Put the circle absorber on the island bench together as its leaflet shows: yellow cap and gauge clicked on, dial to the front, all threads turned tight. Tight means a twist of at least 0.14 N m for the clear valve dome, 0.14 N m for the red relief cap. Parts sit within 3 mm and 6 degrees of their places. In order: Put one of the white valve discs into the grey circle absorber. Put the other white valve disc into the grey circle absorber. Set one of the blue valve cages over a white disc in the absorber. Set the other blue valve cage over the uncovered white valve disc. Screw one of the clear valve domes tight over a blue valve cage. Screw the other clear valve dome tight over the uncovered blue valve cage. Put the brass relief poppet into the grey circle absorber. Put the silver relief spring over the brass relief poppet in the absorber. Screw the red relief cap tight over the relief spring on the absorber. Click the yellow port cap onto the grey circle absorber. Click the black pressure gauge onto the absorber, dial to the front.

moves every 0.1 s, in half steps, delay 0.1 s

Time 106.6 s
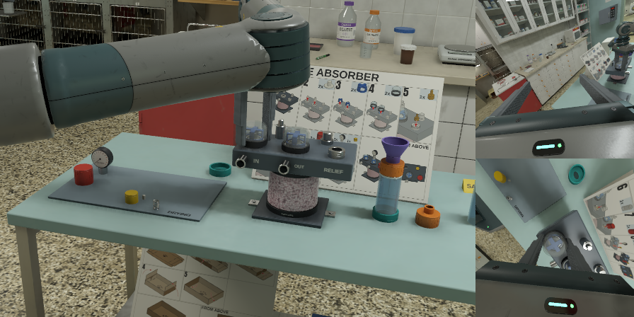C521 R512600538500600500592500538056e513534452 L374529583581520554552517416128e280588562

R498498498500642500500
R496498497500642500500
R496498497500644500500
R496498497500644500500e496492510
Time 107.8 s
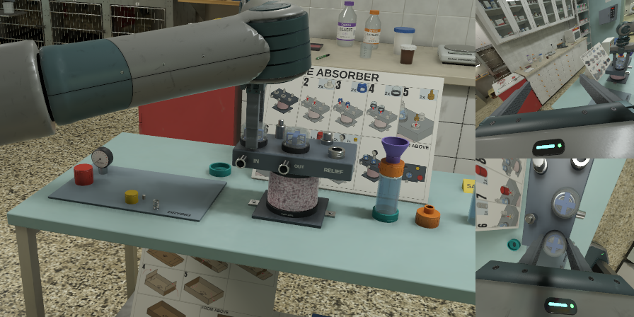C521 R512600537500600500463500407056e512531452 L374529583581520554552517416128e280588562

R496498499500630500500e495488507
R496498499500612500500
R496498499500576500500
R496498501500542500500
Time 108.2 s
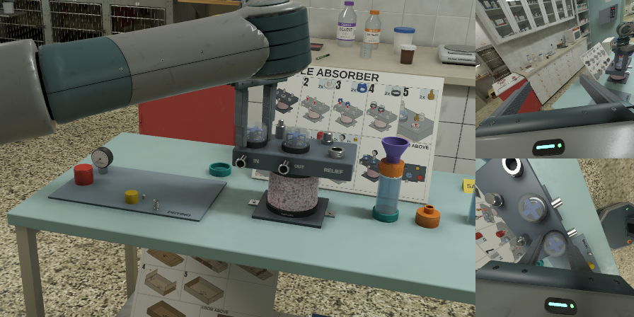C521 R512600537500600500415500447056e512530452 L374529582581520554552517416128e280589562

hold
hold
hold
hold
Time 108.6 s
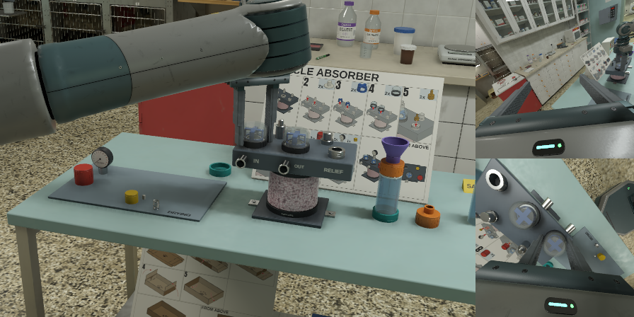C521 R512600537500600500407500463056e512529452 L374529582581520554552517416128e280589562

R496498501500500500512
hold
hold
hold
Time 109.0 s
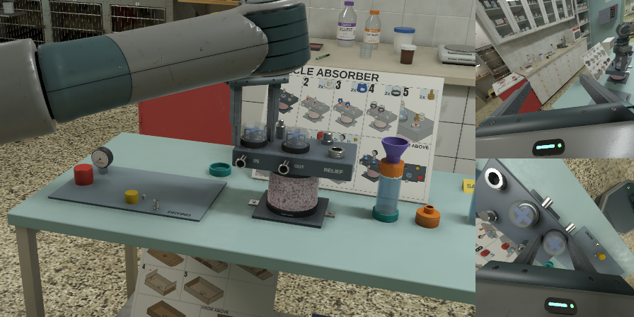C521 R511600538500600500407500464068e512529452 L374529583581520554552517416128e280589562

R499496496500492500500
R499496496500452500500
R498496498500408500500
R498498498500374500500
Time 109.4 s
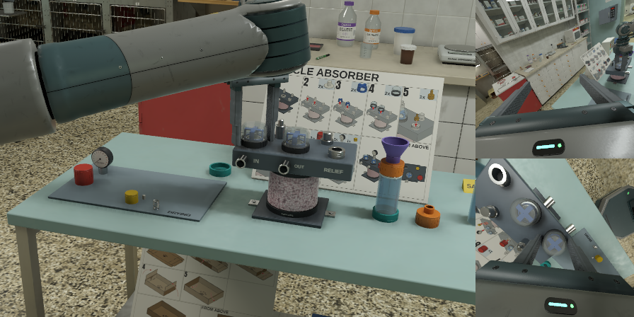C521 R512600538500600500416500446068e512530452 L374529583581520554552517416128e280588562

R500498498500358500500
R500500498500350500500
R498498498500348502500e499508506
R498498498500348502500
